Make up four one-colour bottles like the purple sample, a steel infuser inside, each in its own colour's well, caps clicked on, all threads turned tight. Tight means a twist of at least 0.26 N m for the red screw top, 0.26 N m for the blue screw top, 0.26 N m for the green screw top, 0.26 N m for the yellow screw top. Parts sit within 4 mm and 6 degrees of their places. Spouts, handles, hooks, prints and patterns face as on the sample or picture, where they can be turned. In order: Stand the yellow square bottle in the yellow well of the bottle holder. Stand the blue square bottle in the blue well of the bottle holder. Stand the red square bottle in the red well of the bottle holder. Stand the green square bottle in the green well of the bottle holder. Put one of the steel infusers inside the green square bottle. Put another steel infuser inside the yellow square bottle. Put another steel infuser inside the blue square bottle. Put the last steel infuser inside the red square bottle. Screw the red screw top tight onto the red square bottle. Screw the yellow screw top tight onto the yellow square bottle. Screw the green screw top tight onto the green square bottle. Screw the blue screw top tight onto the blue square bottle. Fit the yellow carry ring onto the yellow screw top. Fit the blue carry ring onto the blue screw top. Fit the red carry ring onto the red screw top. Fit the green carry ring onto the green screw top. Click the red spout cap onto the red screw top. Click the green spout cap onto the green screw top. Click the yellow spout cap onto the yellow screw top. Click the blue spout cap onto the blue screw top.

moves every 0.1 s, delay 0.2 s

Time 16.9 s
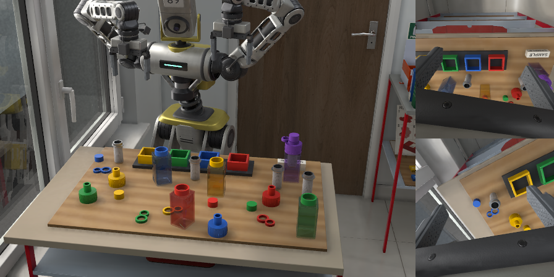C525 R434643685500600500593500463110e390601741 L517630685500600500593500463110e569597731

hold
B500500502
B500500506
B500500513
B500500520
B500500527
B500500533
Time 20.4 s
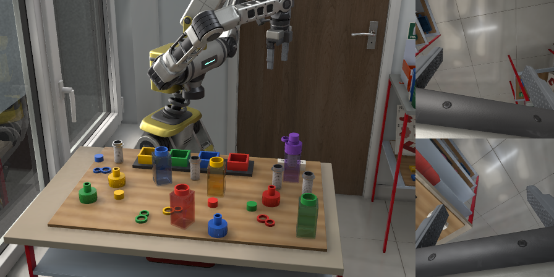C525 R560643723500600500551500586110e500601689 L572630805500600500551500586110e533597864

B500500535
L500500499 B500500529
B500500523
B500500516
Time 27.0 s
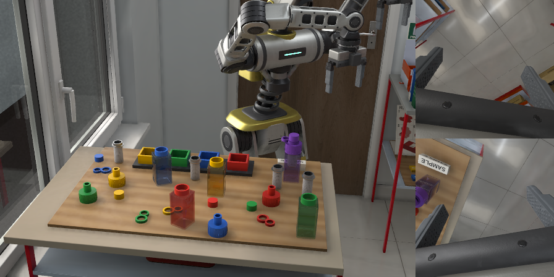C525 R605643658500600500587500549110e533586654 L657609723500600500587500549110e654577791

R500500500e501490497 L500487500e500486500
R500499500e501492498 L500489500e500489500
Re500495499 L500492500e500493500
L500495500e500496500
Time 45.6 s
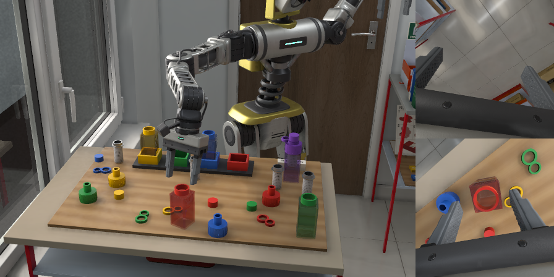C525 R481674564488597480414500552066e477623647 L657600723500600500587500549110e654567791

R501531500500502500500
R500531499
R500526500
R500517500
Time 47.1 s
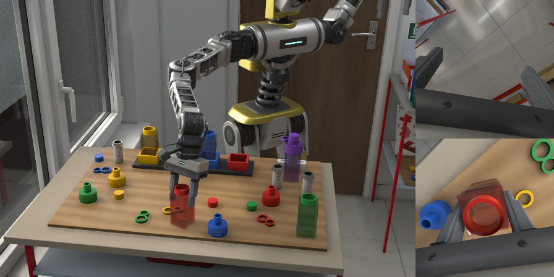C525 R481692565487597481416500555050e478629646 L657600723500600500587500549110e654567791

R511474518500486499500
R518483530500477500500
R523489540500470500500
R527492546501466499500
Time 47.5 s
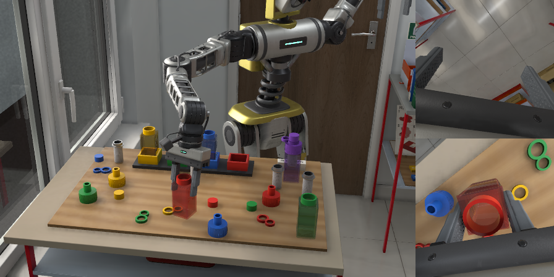C525 R484684568489597480412500547050e473626649 L657600723500600500587500549110e654567791

R529495549501464499500
R529496549501463500500
R529495550501462500500
R529495550501462499500
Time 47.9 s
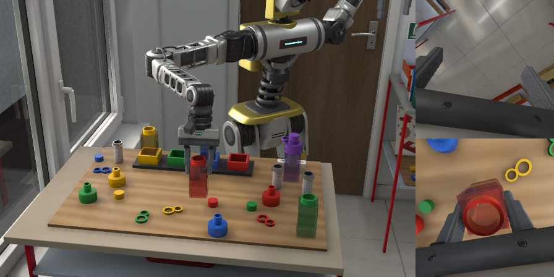C525 R494680587500597477400500501050e459624663 L657600723500600500587500549110e654567791

R529495551501463499500
R530495551501463500500
R530495551501463500500
R529496551501462499500e493500514
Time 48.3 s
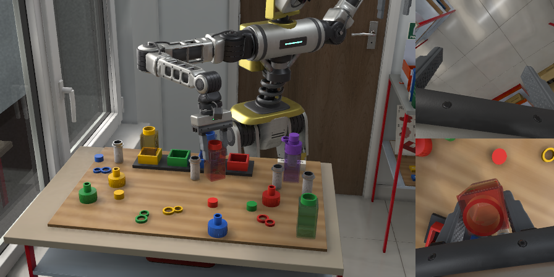C525 R506678609512597480415500448050e451623674 L657600723500600500587500549110e654567791

R528496551501463499500e495502510
R527495550501464500500e497501505
R522499540500470500500e498500502
R514506526500481499500e500501500
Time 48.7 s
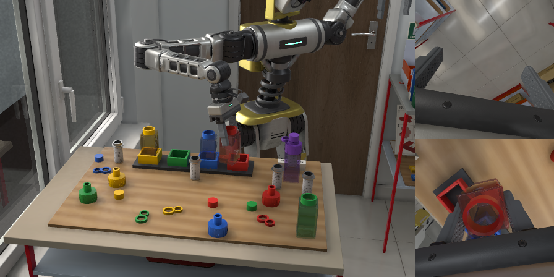C525 R517676631520597489455500411050e448623680 L657600723500600500587500549110e654567791

R507508514501490499500
R503504506501496500500
hold
R501500500
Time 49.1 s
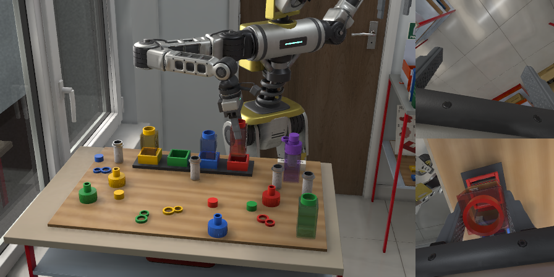C525 R524677644522597496485500401050e448623681 L657600723500600500587500549110e654567791

hold
hold
R500501500500499500500
R499506500
R499511500500500499500
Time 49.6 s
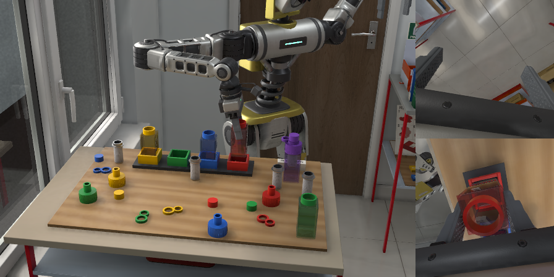C525 R524677644522597497485500401050e448623680 L657600723500600500587500549110e654567791

R500514500
R500514500
R500514500
R500514500
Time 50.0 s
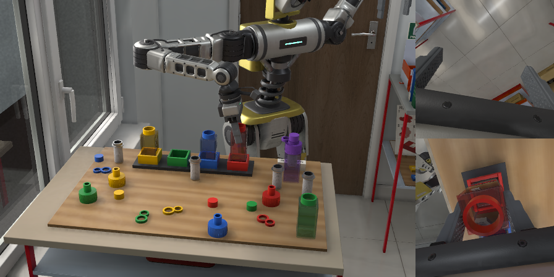C525 R524681644523597497486500401050e448623681 L657600723500600500587500549110e654567791

R500512500
R500508500
R500504500
hold
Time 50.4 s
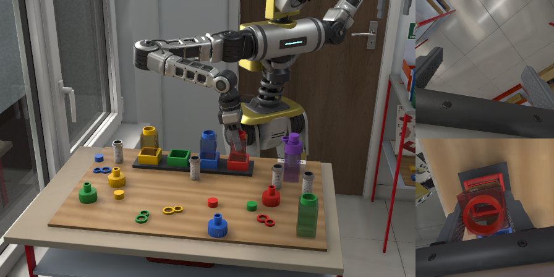C525 R524687644523597497486500401050e449623680 L657600723500600500587500549110e654567791

hold
R500500500500500500510
hold
hold
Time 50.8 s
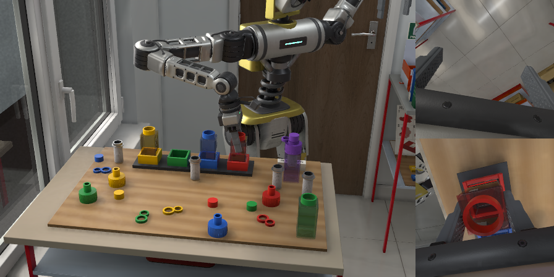C525 R524688644523597497486500401050e449623680 L657600723500600500587500549110e654567791

hold
R500498500
R500487500
R500473500
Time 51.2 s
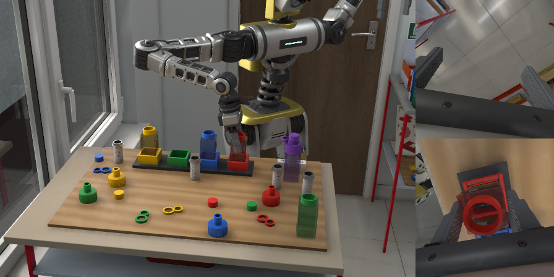C525 R524688644523597497486500401060e449623680 L657600723500600500587500549110e654567791

R502460496500502500500
R504456490500505500500
R512469474500513499500
R519487459500520497506
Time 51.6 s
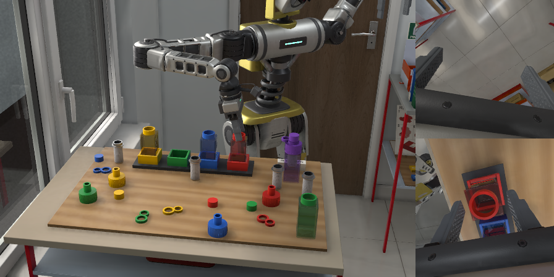C525 R524675643523597496484500401060e448622680 L657600723500600500587500549110e654567791

R522498450499524497500
R522501448498525497500
R522501449497525497500
R522501449497525497500e526500468
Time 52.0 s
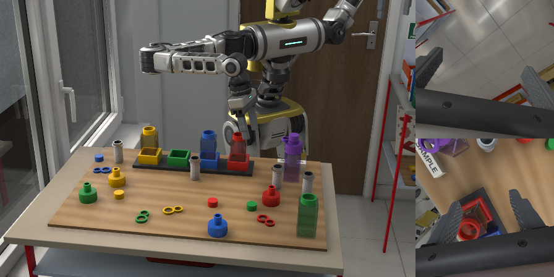C525 R533669626524596489456500410066e455623668 L657600723500600500587500549110e654567791

R522502448497525498500e529498468
R522502448497525498500e532499469
R521501448497525498500e535501471
R520501448496525498500e537500474
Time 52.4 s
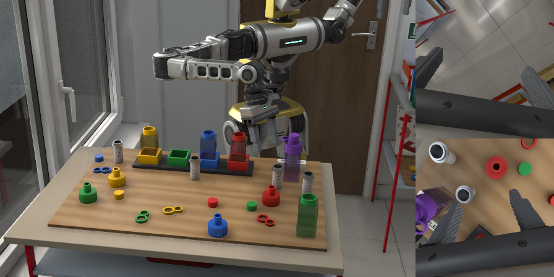C525 R543670604521595477426500433066e467623654 L657600723500600500587500549110e654566791

R520501449496525499500
R520501449496525499500
R520501448496525500500
R520502449496525500500
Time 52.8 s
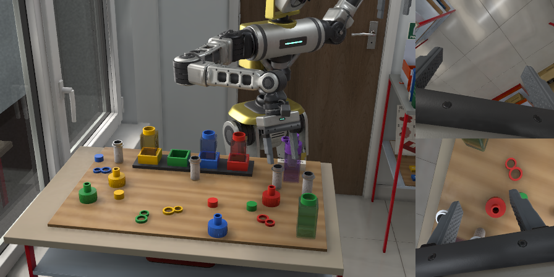C525 R552670582513594467407500464066e483623643 L657600723500600500587500549110e654567791

R518501455496522500500
R515501460496520500500
R512502466496517501500
R509508475497512501500
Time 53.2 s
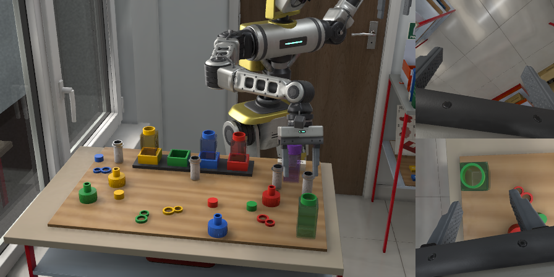C525 R561671562501592461400500498066e507623636 L657600723500600500587500549110e654567791

R505510484498507501500
R501507492498503501500
R500502497499501500500
R499500499
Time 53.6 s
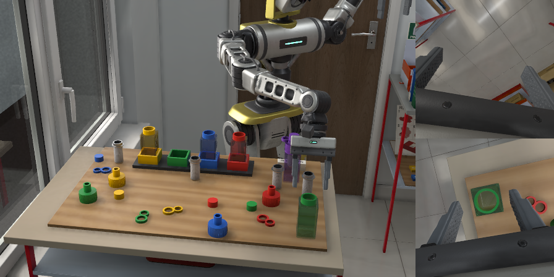C525 R564674553494591459401500514066e527624636 L657600723500600500587500549110e654567791

hold
hold
R500510500
R499522500
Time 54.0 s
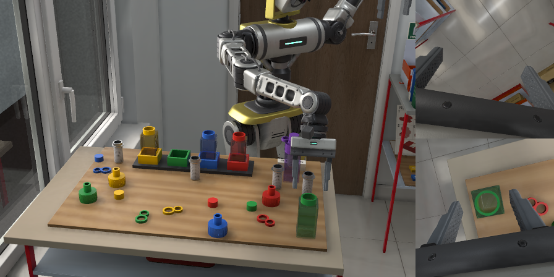C525 R564674553494591459401500514066e528624636 L657600723500600500587500549110e654567791

R499531500
R500532500
R501529500
R501522500
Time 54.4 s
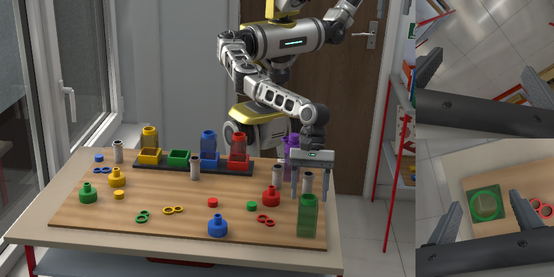C525 R564683553494591459401500514066e528628636 L657600723500600500587500549110e654567791

R500512500
hold
hold
R500499500500500500480
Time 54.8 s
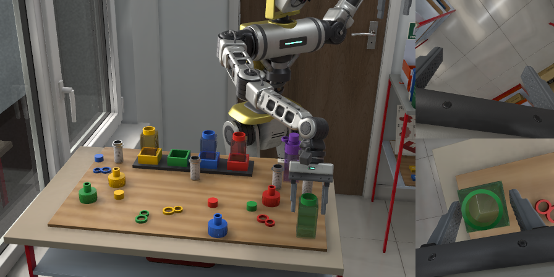C525 R564691553494591459401500514066e530633637 L657600723500600500587500549110e654567791

hold
hold
hold
hold
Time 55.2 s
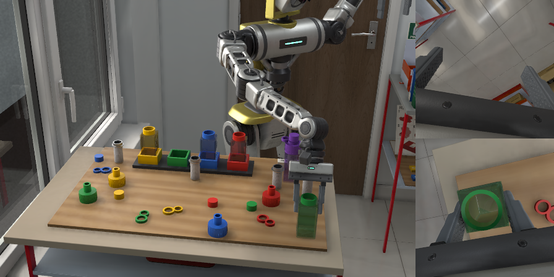C525 R564691553494591459401500514050e530633637 L657600723500600500587500549110e654567791

hold
R499486502
R497474504499498500500
R490474510499495500500
R484482518500492500500
R479485523501489500500
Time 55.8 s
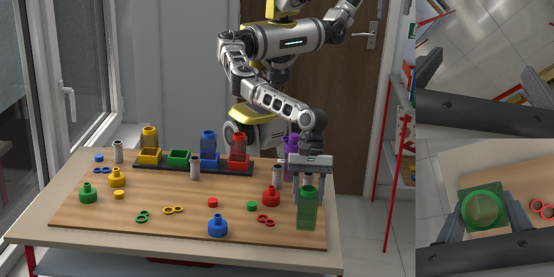C525 R563684554495590457401500512050e526630636 L657600723500600500587500549110e654567791

R474486529501486500500
R469486536501484500500
R466486539501482500500
R466487540501481500500
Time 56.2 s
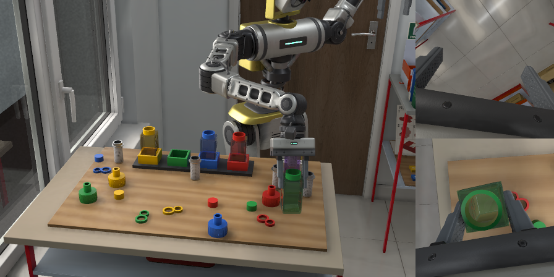C525 R555679563501590457400500498050e502627637 L657600723500600500587500549110e654567791

R466488540500481500500
R466487540500482500500
R466487540501482500500
R466487540501481500500
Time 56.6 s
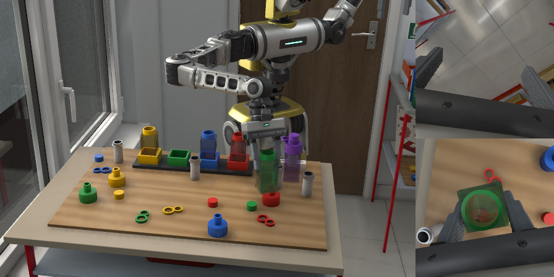C525 R538672582513590459405499468050e477625647 L657600723500600500587500549110e654567791

R466487540501481500500
R465487540501481500500
R465487541501481500500
R466487541500482500500e475501549
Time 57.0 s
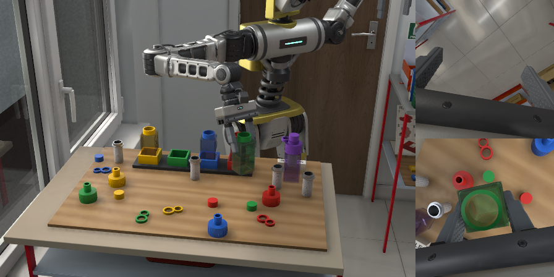C525 R523666599523591465417499444050e458623664 L657600723500600500587500549110e654567791

R466487540500482500500e479504548
R465487540501481500500e483504548
R465486540501481499500e488504548
R464487541501481499500e492507545
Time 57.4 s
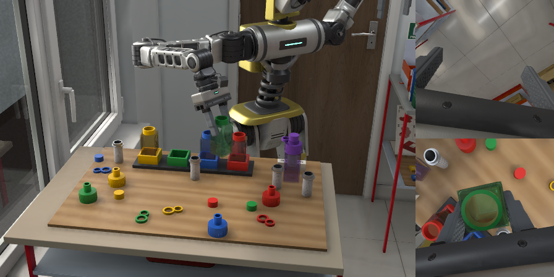C525 R509662614531591471433499426050e447623684 L657600723500600500587500549110e654568791

R464487541500481500500e496509541
R465487540500481500500e498508539
R465491540501481500500e500508536
R465497540501482500500e502510534
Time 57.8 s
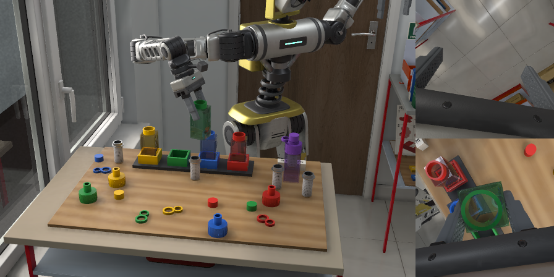C525 R492655633538591482459499409050e443626704 L657600723500600500587500549110e654567791

R470511533500485500500
R477527525500488500500
R486538515500493500500
R494542506500497500500e504508513
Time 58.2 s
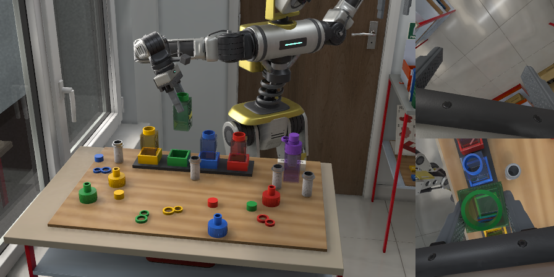C525 R479656647541591491479500402050e443630719 L657600723500600500587500549110e654568791

R498537502e503508506
R500528500e502506503
R500516500
R500506500
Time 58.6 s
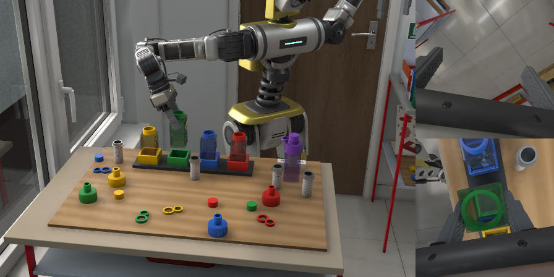C525 R476674651542590494486500401050e445633725 L657600723500600500587500549110e654567791

hold
hold
R500505500
R500511500
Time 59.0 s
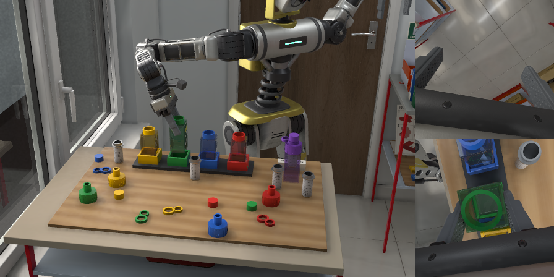C525 R476677651542591494486500401050e445634726 L657600723500600500587500549110e654567791

R499514500
R500514500
R500514499
R500514499500500501500
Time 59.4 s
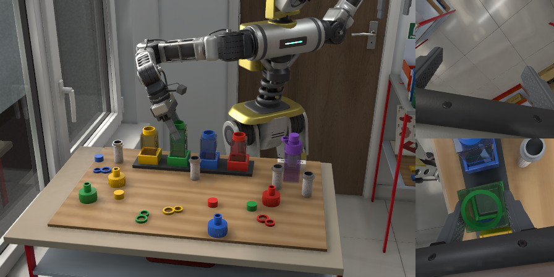C525 R476682651542591494486500401050e445634726 L657600723500600500587500549110e654567791

R500512500e501506499
R500508501e501505500
R499504500
hold
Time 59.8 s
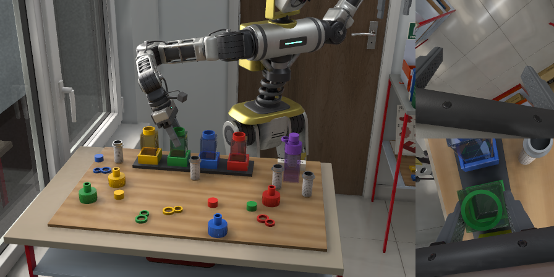C525 R476687651541591494486500401050e445636726 L657600723500600500587500549110e654567791

R500500500
hold
R501500500500500500510
hold
R500500500
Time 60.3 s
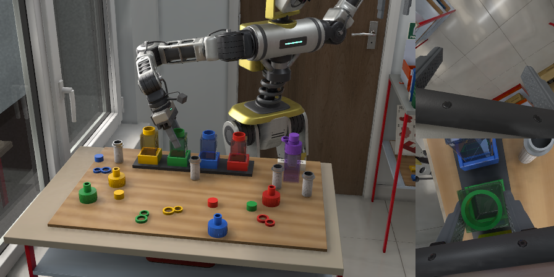C525 R476688651541591494486500401050e445636726 L657600723500600500587500549110e654567791

hold
R500498500
R500487500
R500474500
R501462498501500501500e497492495
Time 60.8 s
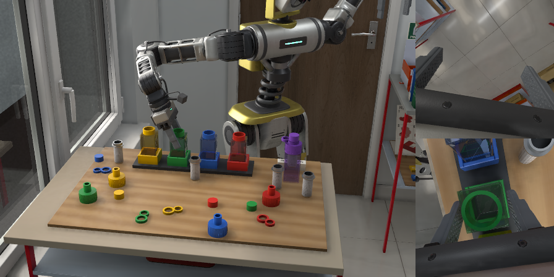C525 R476688651541591494486500401060e445636726 L657600723500600500587500549110e654567791

R504458494501500503500e496493488
R509472484501500508500
R514490473502499514487
R517502467503499517500
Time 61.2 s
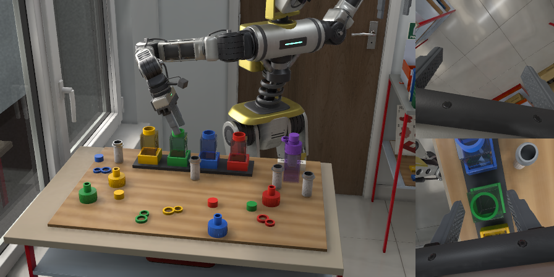C525 R476673650539592494486500401060e444633724 L657600723500600500587500549110e654567791

R518506466503499517500
R517510467502499517500
R515513469502499516500
R511517479501500511500
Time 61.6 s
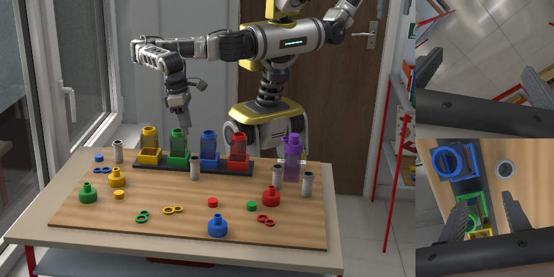C525 R483672637517598498487500401047e443626703 L657600723500600500587500549110e654567791

R505519489500500506500
R501513497500500502500
hold
hold
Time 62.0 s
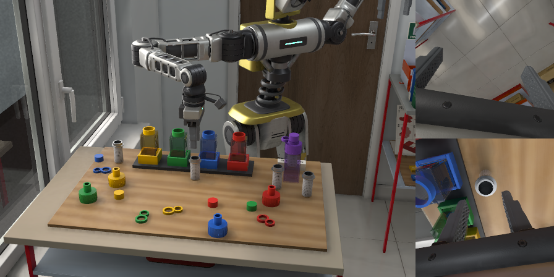C525 R488679628500600500488500401047e446623686 L657600723500600500587500549110e654567791

hold
R500512500
R500523500e499502499
R500526500e500502498
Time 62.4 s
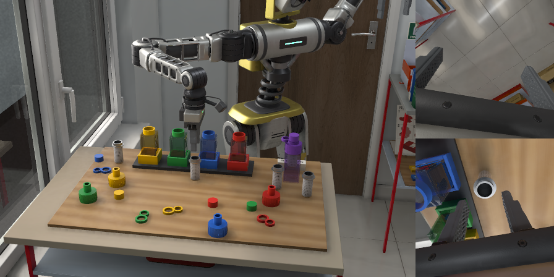C525 R488680627500600500488500401047e446623686 L657600723500600500587500549110e654567791

R500523500e500501498
R500514500e499500499
hold
hold
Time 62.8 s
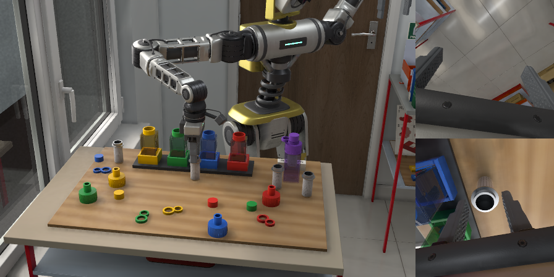C525 R488691628500600500488500401047e446623685 L657600723500600500587500549110e654567791

R500500500500500500479
hold
hold
hold
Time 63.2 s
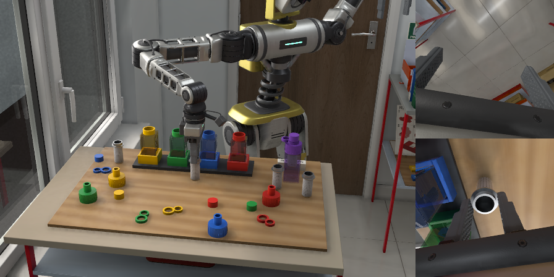C525 R488691628500600500488500401030e446624685 L657600723500600500587500549110e654567791

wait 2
R500486500
R500472500
R500459501
R499451503
